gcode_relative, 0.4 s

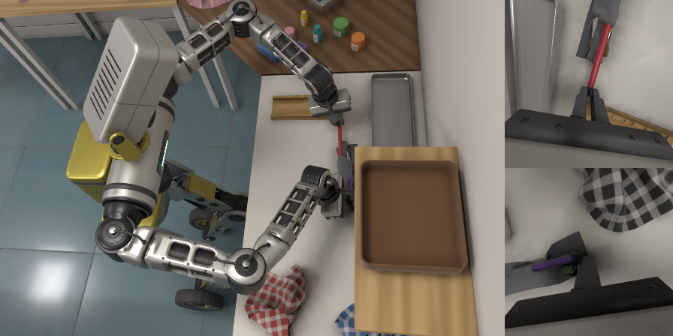R 551 -22 16, 34 0 -94, -1 -100 0, 0. L 528 244 57, 24 0 -97, -97 -5 -24, 9. Base. Camera 549 -502 1222, -20 44 -88, 98 10 -17

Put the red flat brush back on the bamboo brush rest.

T1 G91 G1 X0.5 Y-0.5 Z-1.1
T2 G91 G1 X-0.6 Y18.9 Z2.7 A0.0 B0.0 C0.0 S6.9
